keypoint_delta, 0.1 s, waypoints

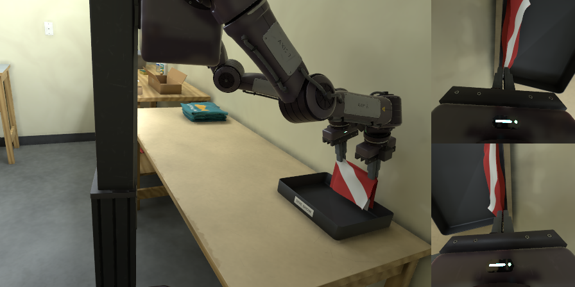R 523 394 876, 26 95 16, 87 -30 39, 2. L 468 393 997, 29 95 9, -87 30 -39, 2. Base. Camera 1346, 3 36 93, 100 -9 0

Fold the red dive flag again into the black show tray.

R505511502504499502496502499 L501512503509497502501499498 B500500500
